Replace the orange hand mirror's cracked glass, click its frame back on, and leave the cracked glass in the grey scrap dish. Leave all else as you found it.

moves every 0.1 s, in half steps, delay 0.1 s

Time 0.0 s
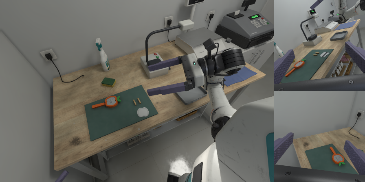C549 R504587341404529505508509599128e589631373 L451618262550507586583523450128e469660175

hold
B501500497
B502500490
B504500479
B506500469
R502500502 L500500502 B509500459
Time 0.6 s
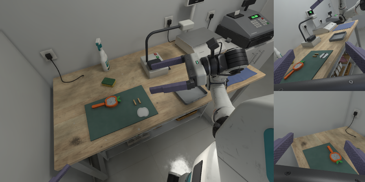C549 R509587345405529510514509599128e595631372 L451618269555507583580523445128e464660181

B511499451
L500500502 B512499443
B513499437
B514499431
L500500502 B515499427
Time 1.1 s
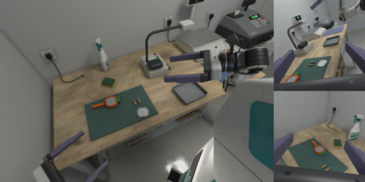C549 R529587357410529532536509593128e619631364 L455618297573507568566523428128e447660209

B516499424
R502500500 B516499423
B516499423
B516499425
L500500500500500500500 B515499427
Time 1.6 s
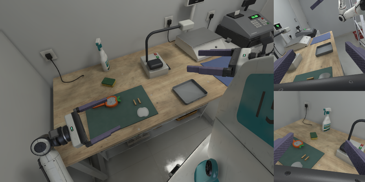C549 R558587367423529557561509578128e645631347 L469618331590507544541523412128e436660249

B514499431
R500500500 B513499437
L500500498 B512499443
B510500451
R498500500 B509500460
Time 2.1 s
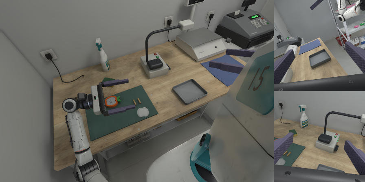C549 R582587368439529573578509562128e662631328 L488618354597507521519523405128e436660282

B507500469
L498500500 B504500478
B502500489
R498500500 L498500498
hold
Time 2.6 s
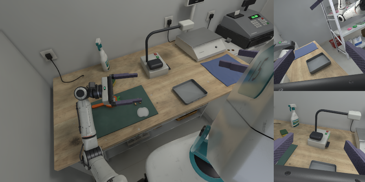C549 R589587367444529578582509556128e667631321 L494618359599507515513523404128e437660291

L498500500
hold
hold
hold
R500500500500500500484 L498516508496494514460
L494532514493488528460
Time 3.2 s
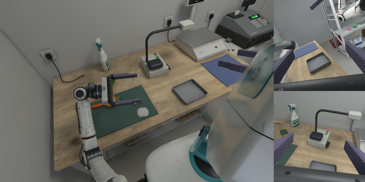C549 R588587367444529578582509556128e667631321 L493620360598512517514523404128e436659291

L490534516497486532460
L490532516501484530460
L488530516503484530460
L486526514507484532460
L486524514509484530460
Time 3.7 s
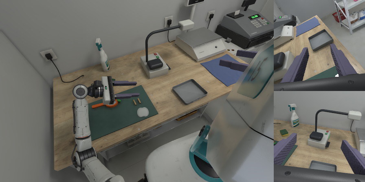C549 R588587367444529578582509556112e667631321 L490628364587539531520529407035e430653289

L486524512511484530464
L484524511513484530500
L484520511513484528500
L482520511513484526500
L482520511513484528500
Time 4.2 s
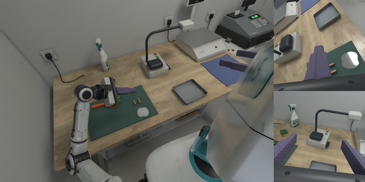C549 R588587367444529578582509556112e667631321 L486635368567556549524546415000e425651285

L482520511513484528500
L480516509513482526500
L478516509513482526500
L478514509513484528500
L478516509513484528500
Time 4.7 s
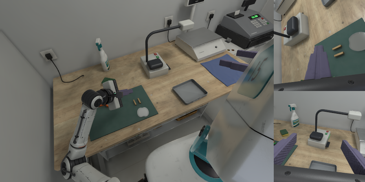C549 R588587367444529578582509556112e667631321 L480639371541563566522563426000e422649281

L478514509515484526500
L476514507513482526500
L474514507513482528500
L474514507513484528500
R498502500500498500500 L472514507511484528500
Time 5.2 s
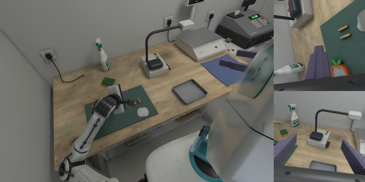C549 R588587367444529578582509556112e667631321 L473643373512560579514578439000e422649279

R486508504498488502500 L470516505511484528500
R474516509498478504500 L470516505509484530500
R466522513498472506500 L466518507507486532500
R460524513496468506500 L466516505505492534500
R452528512496466506500 L476510501497510546500
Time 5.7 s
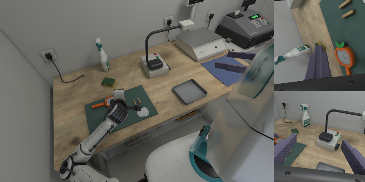C549 R581592370428528563568513572112e663640323 L464648375484553584496584446000e422650279

R448532512498468504500 L492502500488532562500
R444534514498468504500 L500500502484546574500e476452497
R440536514498468504500 L500500500481552581500
R433540516498472502500 L500500500481554585500
R429542516500476500500 L500500500479554587500
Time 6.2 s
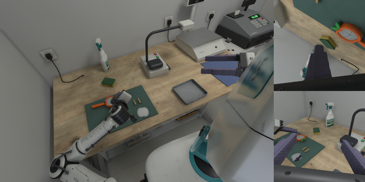C549 R564602374411527537543517589112e659646326 L463648375482552584424546455000e417639279

R427544516500478500500 L500500500479554587500e484452497
R427546516500482498500 L500502500479554585500
R426546514502486496500 L500500500481556585500
R424546514502490496500e461510541 L500500498481556587500
R424544514502494494500e453516545 L502500498479554587500
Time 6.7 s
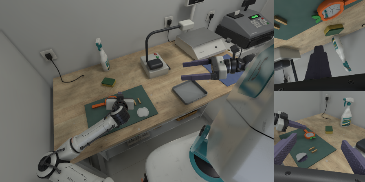C549 R543615378407530522528516595112e652647334 L463648375482552584407463503000e413627278

R422546514502496492500 L500500500479554587500
R422546514502498492500 L500500502481554585500e496462498
R420546513502500492500 L500500500481554585500
R420546511502500490500 L500500500481556587500
R418548511502502490500 L500502500479556587500
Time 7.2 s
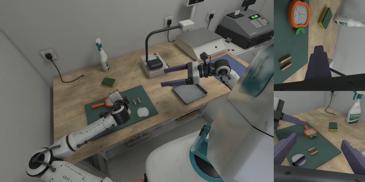C549 R521628382409537520526512596112e636650345 L463648375482552584478415548000e412617277

R418546511502504490500 L500500500481554587500
R418546509502504490500 L500498500481554587500e498462498
R418546507502504490500 L500498500481554587500
R416544507502504490500 L500500500481554585500
R416544507500504490500 L502502500482548577500
